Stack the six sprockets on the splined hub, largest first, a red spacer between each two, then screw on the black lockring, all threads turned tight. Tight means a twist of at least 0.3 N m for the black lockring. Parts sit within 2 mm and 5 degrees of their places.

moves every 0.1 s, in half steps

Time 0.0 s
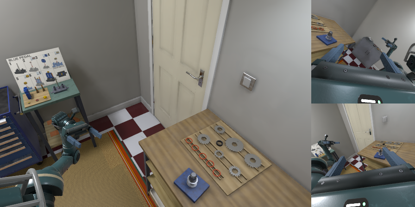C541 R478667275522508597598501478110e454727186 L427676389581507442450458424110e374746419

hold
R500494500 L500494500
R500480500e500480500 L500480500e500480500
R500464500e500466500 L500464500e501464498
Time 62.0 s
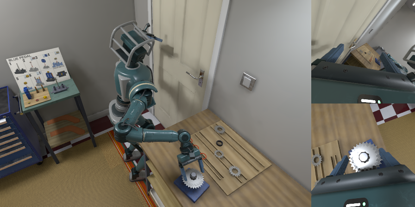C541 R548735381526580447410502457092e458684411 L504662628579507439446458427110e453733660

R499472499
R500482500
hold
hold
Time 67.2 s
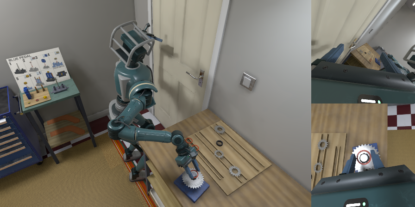C541 R548732381543580458429501429044e450683414 L504662628579507439446458427110e453733660

hold
hold
R500502500499500501500
hold
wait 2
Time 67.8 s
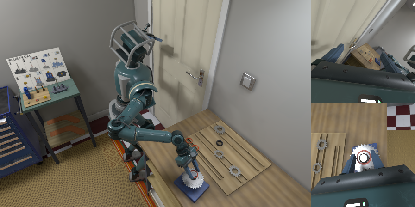C541 R548732381542580457429500429044e450683414 L504662628579507439446458427110e453733660

R501506501
R501514504501500499500
R501518504
R500520500
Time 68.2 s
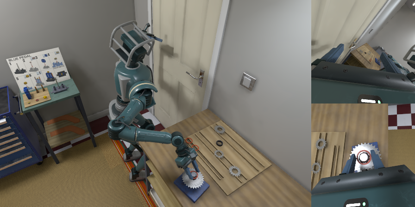C541 R548735382543580458429500429044e450683414 L504662628579507439446458427110e453732660

R500522500
R500520500
R500514500
R500510500
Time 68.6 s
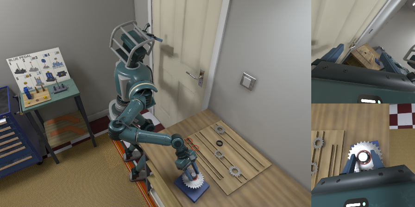C541 R548739382543580458429501429044e451684414 L504662628579507439446458427110e453732660

hold
R500502500
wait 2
R500500500500500500535
R500498500
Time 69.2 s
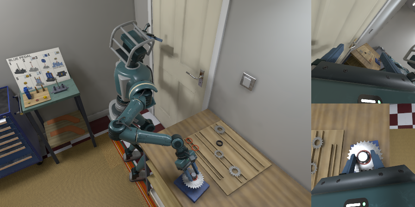C541 R548739382543580458429500429046e451684414 L504662628579507439446458427110e453732660

hold
hold
hold
hold
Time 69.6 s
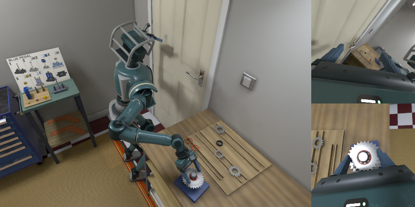C541 R548739382543580458429501429079e451684414 L504662628579507439446458427110e453732660

hold
hold
R500490500
R500472500
R509462516500496500500
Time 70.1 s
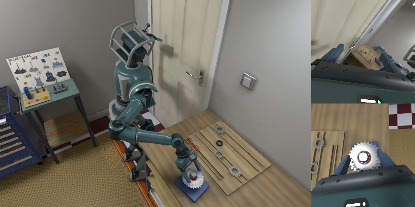C541 R548736382543580458429500429079e451683414 L504662628579507439446458427110e453733660

R529462544499488499500
R546474569499478499500
R558490585500472500500e533508486
R562506592500472500500
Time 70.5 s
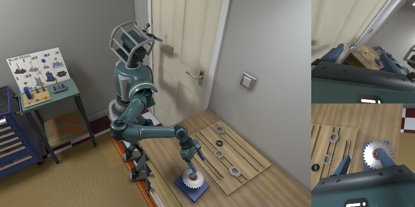C541 R557731395549580464440500420079e455683412 L504662628579507439446458427110e453732660

R562516595500472497500
R562520598500470497500
R560520596500470500500
R560522596500470500500
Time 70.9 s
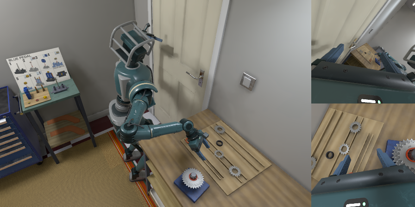C541 R570735416556579475459500409079e468684409 L504662628579507439446458427110e453732660

R561522594501470499500
R559520595500470497500
R559520595499472499500
R560522596500472500500
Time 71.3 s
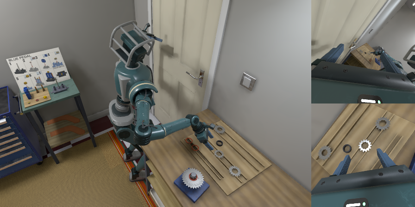C541 R584739438561578488481500402079e485686408 L504662628579507439446458427110e453732660

R559522595501470499500
R559520595500470497500
R558520593499470499500
R556520595500470500500
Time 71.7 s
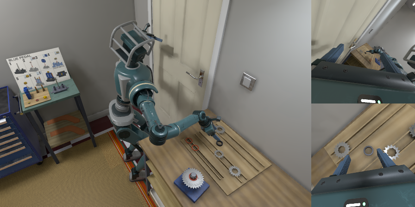C541 R597744458562578502503500400079e504690411 L504662628579507439446458427110e453732660

R558520596501472499500
R552522588500474497500
R543526571500478497500
R529524550500484500500e543504523
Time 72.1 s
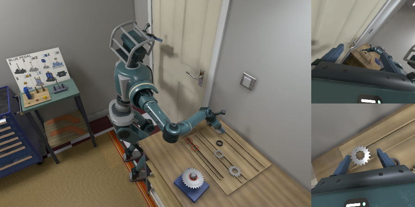C541 R608749477562577515523500403079e520695418 L504662628579507439446458427110e453732660

R513520523500492500500e523498514
R504512507e507500505
Re501502501
hold
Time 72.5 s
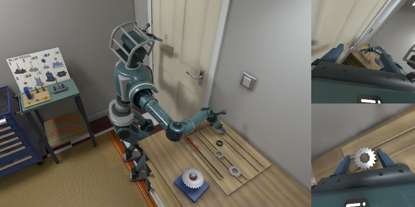C541 R610752481561578517526500404079e524694420 L504662628579507439446458427110e453732660

hold
hold
hold
R500512500
R500524500
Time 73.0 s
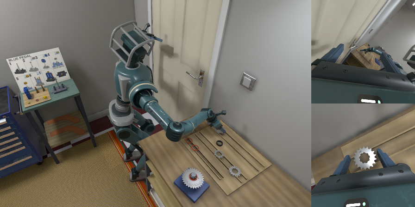C541 R610754481561577517526500404079e524695420 L504662628579507439446458427110e453733660

R500524500
R500518500
hold
hold
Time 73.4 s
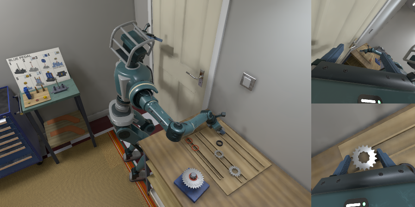C541 R610757481561577517526500404079e524696421 L504662628579507439446458427110e453733660

hold
R500500500500500500488
hold
hold
hold
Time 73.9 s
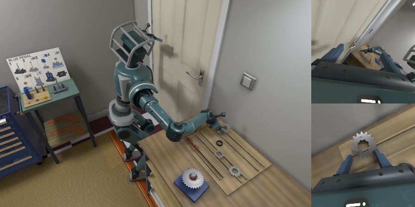C541 R610757481561577517526500404067e524696421 L504662628579507439446458427110e453732660

hold
hold
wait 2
R500500500500500500512
hold
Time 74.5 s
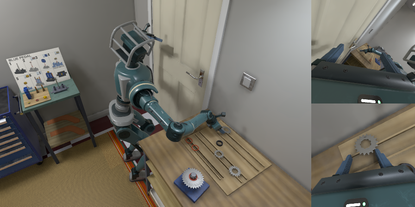C541 R610757481561577517526500403073e524696421 L504662628579507439446458427110e453732660

hold
hold
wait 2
R500488500
R500476500
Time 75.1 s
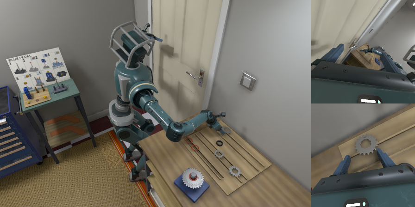C541 R610756481561577517526500403079e524696421 L504662628579507439446458427110e453733660

R500478500
R500486500
R500492500
hold
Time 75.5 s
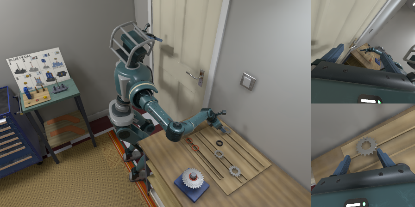C541 R610753481561577517526500404079e523695420 L504662628579507439446458427110e453733660

hold
hold
hold
R516502499499496501500
R531502499496492501500
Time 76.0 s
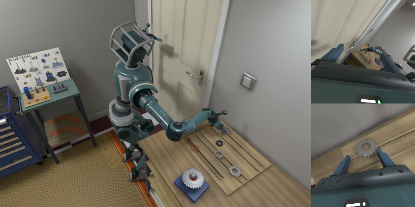C541 R612753480560578517528500404079e524695421 L504662628579507439446458427110e453733660

R541502501494490503500
R545504499494490505500
R534502499496492504500
R518502499
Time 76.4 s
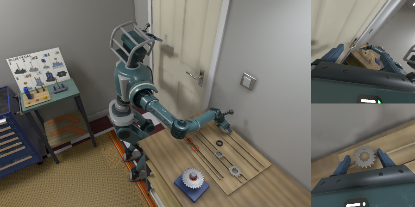C541 R620754480557580519535497406079e530696425 L504662628579507439446458427110e453732660

R507500499500498500500
hold
hold
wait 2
R501510501499500501500
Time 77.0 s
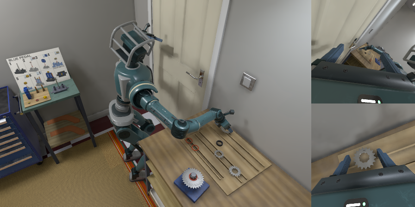C541 R621753480557580519535497406079e531696425 L504662628579507439446458427110e453732660

R503518503
R501518501
R499514499
hold
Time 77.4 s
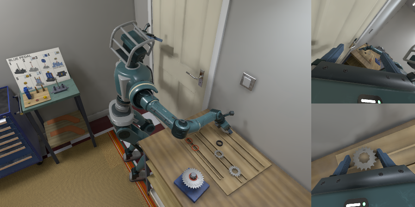C541 R621757481556581519535497406079e531697426 L504662628579507439446458427110e453732660

hold
R500500500
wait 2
R500502500
R500504500
hold
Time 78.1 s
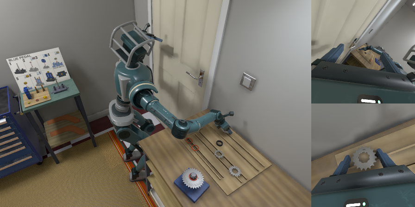C541 R621758481556581519535497406079e531697426 L504662628579507439446458427110e453733660

R500502500
R500502500
hold
hold
hold
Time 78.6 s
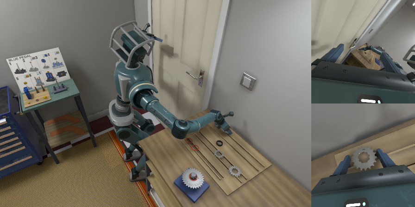C541 R621758481556581519535497406079e531697426 L504662628579507439446458427110e453733660

R500500500500500500488
hold
hold
hold
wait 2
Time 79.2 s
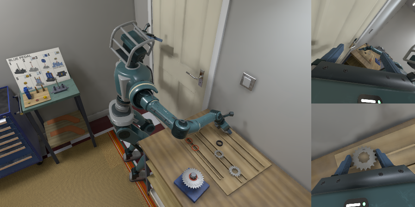C541 R621758481556581519535497406073e531697426 L504662628579507439446458427110e453733660

R500486500
R497472497500502500500
R485458481500508497500
R471454459500514497500
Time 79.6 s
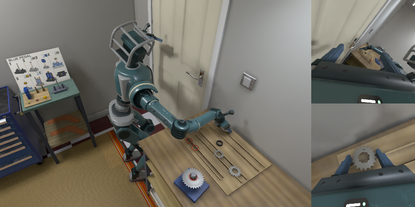C541 R620753479557580517533497406073e529695424 L504662628579507439446458427110e453733660

R456462437499520496500
R443474422500526494500
R438480416500530494500
R438480413500530494500
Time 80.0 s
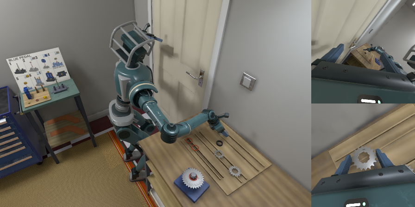C541 R608746463563578505514495401073e514692415 L504662628579507439446458427110e453733660

R438480413499530496500
R438480413499528496500
R439480415499528493500
R438480413499530493500
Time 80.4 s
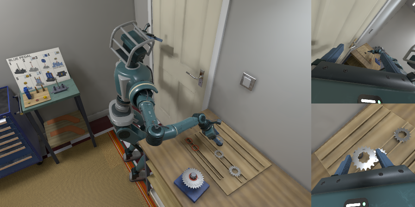C541 R594741443566575491492495400073e495688409 L504662628579507439446458427110e453733660

R436480415499530496500e414494489
R435480413499530496500e411498494
R436480415499530493500e418490502
R436480415499530493500e416488506
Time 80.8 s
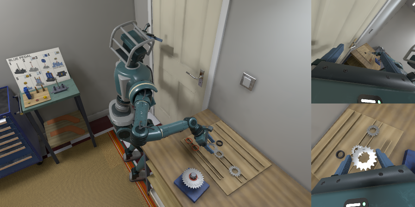C541 R580737424565572475469495405073e476686408 L504662628579507439446458427110e453732660

R435478413499530496500
R435478413499530496500
R435480413499528493500
R435482413499528493500
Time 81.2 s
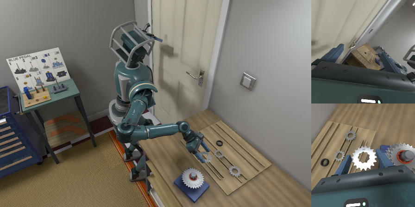C541 R565732405561568460448497414073e459684411 L504662628579507439446458427110e453732660

R433488415500530494500
R435494416499530496500e451506520
R444498426499526496500
R455498441499520496500
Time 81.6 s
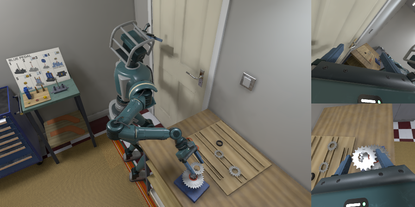C541 R551731387554566448431499428073e447685416 L504662628579507439446458427110e453732660

R471502465499512499500
R487504482499506499500
R496504493
R499502499
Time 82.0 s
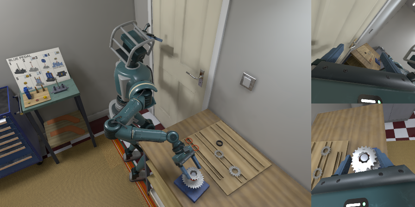C541 R547731382552565444427500432073e445685417 L504662628579507439446458427110e453733660

hold
hold
hold
R500502500501500501500
R501506499503500503500
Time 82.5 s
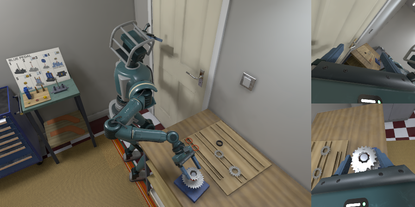C541 R547732382551566444427499432073e445685417 L504662628579507439446458427110e453733660

R503510497
R501512499
R501512501
R501510501
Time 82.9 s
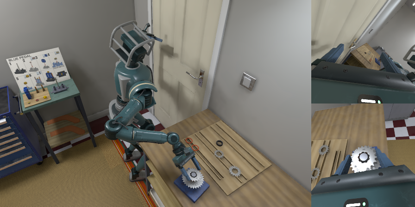C541 R548734382551566445427499432073e446685416 L504662628579507439446458427110e453733660

R500510500
R499510501
R499510501
R500512500
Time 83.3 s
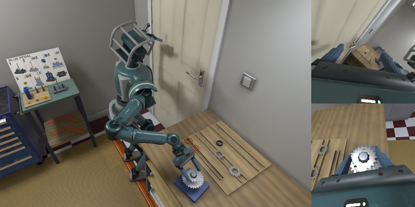C541 R548736382551565444427499432073e446686416 L504662628579507439446458427110e453732660

R499516501
R500492500
hold
hold
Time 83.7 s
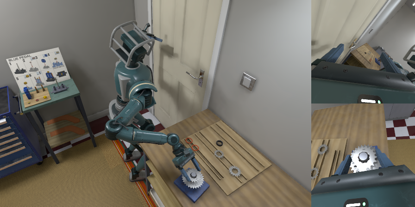C541 R548736382551566445427499432073e446686416 L504662628579507439446458427110e453732660

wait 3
R499500501
hold
R499504501
R499508501
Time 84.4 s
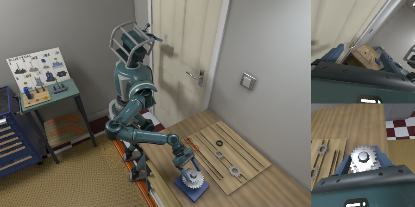C541 R548737382551566444427499432073e446686416 L504662628579507439446458427110e453732660

R499512501
R499510501
R499506501
hold
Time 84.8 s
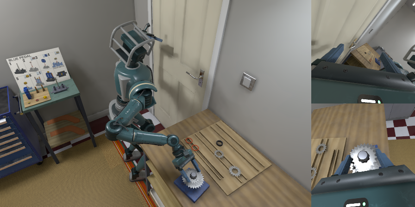C541 R548738382551566444427499432073e446687416 L504662628579507439446458427110e453732660

hold
hold
R499500501501500501510
R499500501501500501507
hold
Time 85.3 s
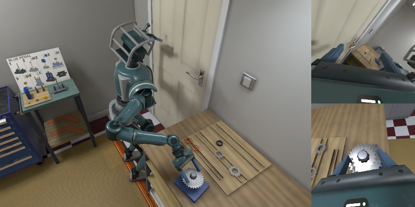C541 R547739382551566445427499432080e446687416 L504662628579507439446458427110e453732660

hold
R500490500
R500474500
R500466500
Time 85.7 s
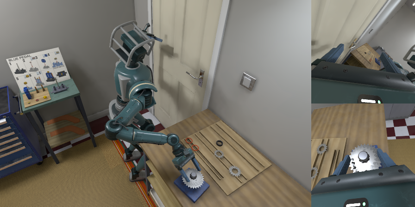C541 R547736382551566445427499432080e446686416 L504662628579507439446458427110e453733660

R500466500
R501474499
R501488499
hold
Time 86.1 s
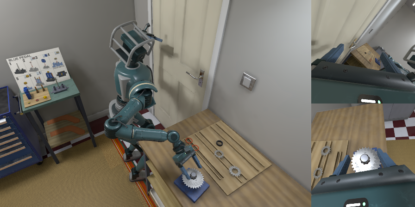C541 R548730382551567445427499432080e446684417 L504662628579507439446458427110e453733660

R500500500
hold
R501500507500498500470
R505498523501496501500
R511500544503494503500
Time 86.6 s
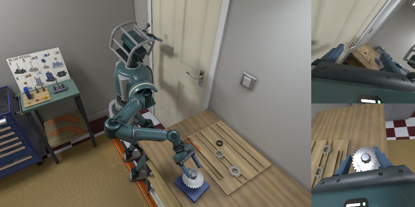C541 R548730384551567446428499431065e446683417 L504662628579507439446458427110e453733660

R517504566505490506500
R522512580507488507500
R524524589507486507500
R525532593507484507500
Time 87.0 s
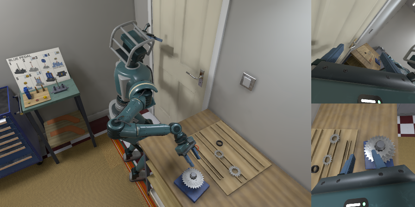C541 R552733401552572453434499425050e450683414 L504662628579507439446458427110e453732660

R522536593508486509500
R522538593508486509500e556512482
R522538590507486507500e559514482
R522538593507484507500e569510484
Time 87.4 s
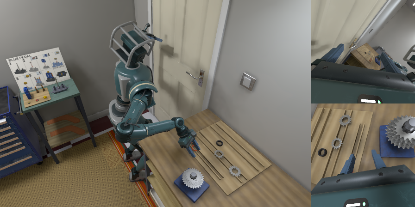C541 R557741421552577463443499418050e462685410 L504662628579507439446458427110e453732660

R522536593507484507500e573512485
R520536579507488507500
R514536560505490506500
R507532537
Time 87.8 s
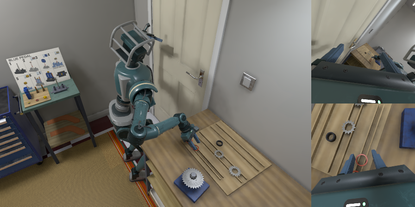C541 R561749438551581471451500413050e477687408 L504662628579507439446458427110e453733660

R503522519501496501500
R501512504
hold
R500500500
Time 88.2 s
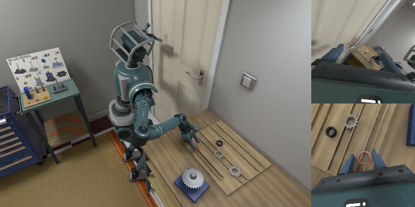C541 R562752441551582472452500412050e480687408 L504662628579507439446458427110e453732660

hold
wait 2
R500512500
R499522499
R499522499
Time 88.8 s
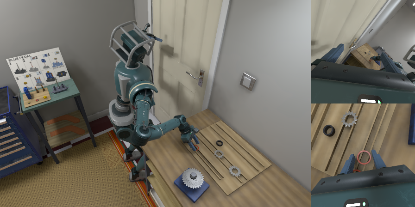C541 R562755440551582472452500412050e481687408 L504662628579507439446458427110e453732660

R501516499
R500510500500502500500
hold
hold
hold
